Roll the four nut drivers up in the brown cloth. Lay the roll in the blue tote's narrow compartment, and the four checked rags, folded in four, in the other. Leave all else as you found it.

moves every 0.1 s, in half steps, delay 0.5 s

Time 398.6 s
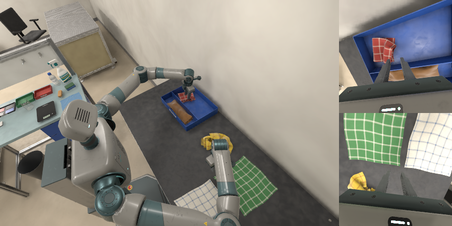C549 R535760355500600500414499449038e523691271 L502760511492598519540521411036e422684501

L488512571485512493500
L491514568486512494500
L492516564486512494500
L495516555489510494500
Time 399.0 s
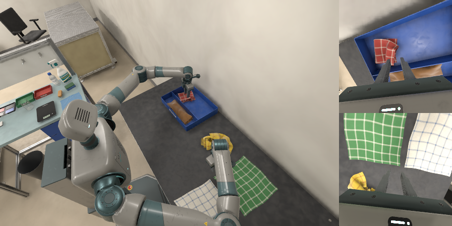C549 R535760355500600500414499449038e523691271 L501761518494599513536514408038e420684502

L495518549490508496500
L498520544493508499500
L498524541493508499500
L500528534496506499500
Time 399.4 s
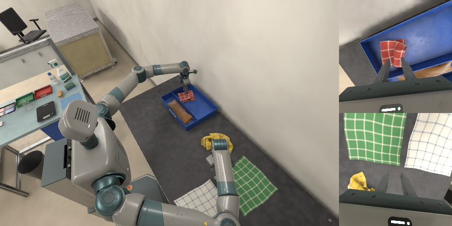C549 R535760355500600500414500449038e523691271 L499764530498600504529504404039e419685502

L498534530497504497500
L498534516499504499500
L496534507
L497530500
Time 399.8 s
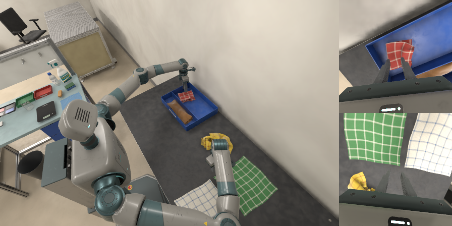C549 R535760355500600500414500449038e523691271 L499768540500600497524497403039e424688500

L497528497
L497528497
L497528497
L497524497
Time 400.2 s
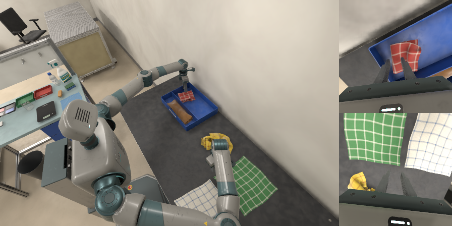C549 R535760355500600500414499449038e523691271 L499774543501600495522495403039e430692496

L497520494
hold
L496504496
hold
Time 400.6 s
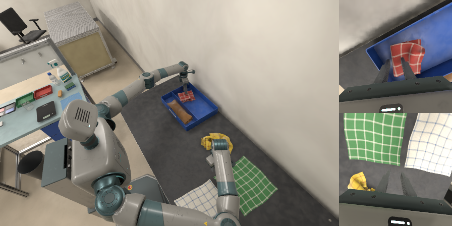C549 R535760355500600500414500449038e523691271 L498780543501600495522495402039e432695494

hold
hold
hold
hold
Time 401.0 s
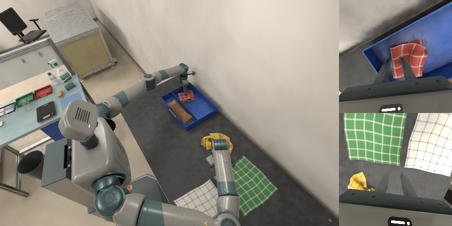C549 R535760355500600500414499449038e523691271 L499783543501600495522495402039e434696493

L496496493
hold
L496496493
hold
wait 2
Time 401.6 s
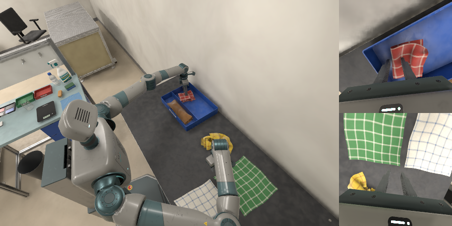C549 R535760355500600500414499449038e523691271 L499783543501600495522495402039e434696492

L496498496
L496500496
L497504494
L497504494
L497506494
hold
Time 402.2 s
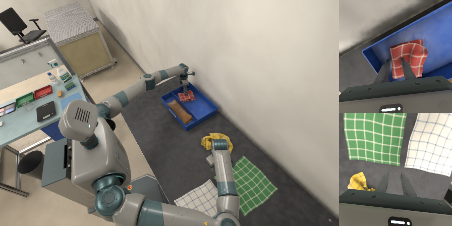C549 R535760355500600500414499449038e523691271 L499783543501600495522495402039e433696493

L497502494
hold
hold
hold
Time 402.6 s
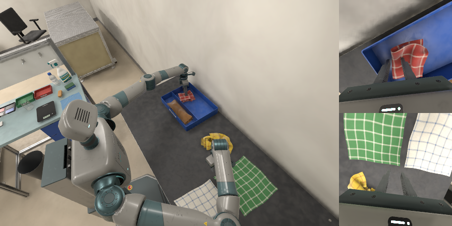C549 R535760355500600500414500449038e523691271 L498783543501600495522495403039e434697493

L497504494500500500497
L496502493
L497502491500500500495
L497502491
L497502491500500500495
L499502490
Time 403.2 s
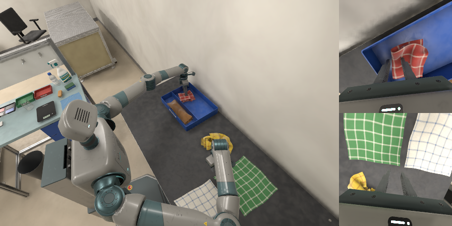C549 R535760355500600500414499449038e523691271 L499783543501600495522495403039e434697492

L499502490500500500495
L497502489
L496504490500500500496
L496502490
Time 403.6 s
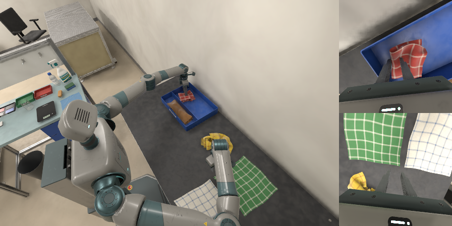C549 R535760355500600500414500449038e523691271 L499783542501600495522495403027e433697493

L497502491500500500495
L499502490
L499504490500500500495
L499504490
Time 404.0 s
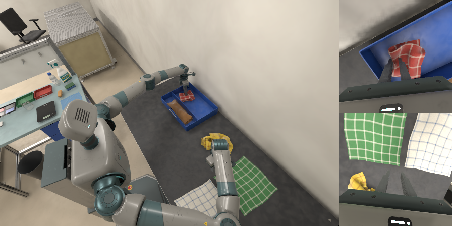C549 R535760355500600500414500449038e523691271 L499783541501600494522494403018e432697494

L497504489500500500497
L497504489
L497504489
L499504490
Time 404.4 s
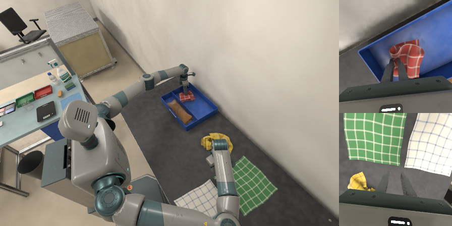C549 R535760355500600500414500449038e523691271 L499783541501600494522494403010e431697494

L499504490
hold
hold
L496502496
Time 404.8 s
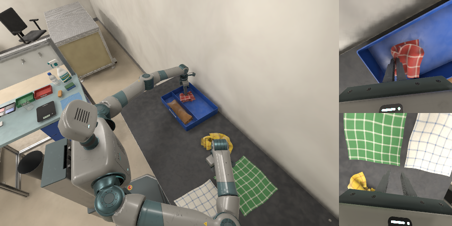C549 R535760355500600500414500449038e523691271 L499783540502600494522494403007e430697495

hold
hold
L496498493
L496492493
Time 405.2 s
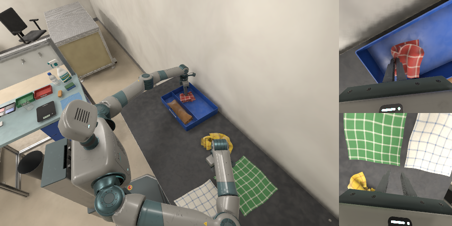C549 R535760355500600500414499449038e523691271 L499783539502600494522494403007e430697495

L496484493501498501500
L496476493503496500500
L497468491503496500500
L496464490503496500495
L497456489504494501500
L499450484504490501500
